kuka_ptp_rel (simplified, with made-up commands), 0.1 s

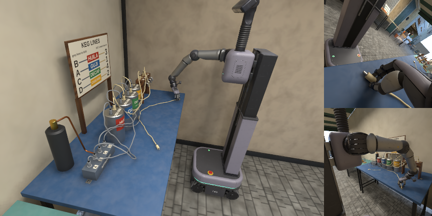R joints 89 17 7 57 18 -65 -145, 446 -189 13, -9 -2 -100, -48 88 3, 9, tips 12 27 105, 20 49 106, 5 47 105, -8 34 50. Torso joints 816. Base. Camera 347 1298 726, 14 -87 -48, -98 -19 5

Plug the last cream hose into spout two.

PTP_REL {A1 0.48, A2 0.07, A3 -0.07, A4 0.54, A5 -0.06, A6 0.09, A7 0.02}
GRIP(0.1)
SET_ring({ring_x 0.0, ring_y 1.0, ring_z -1.6})
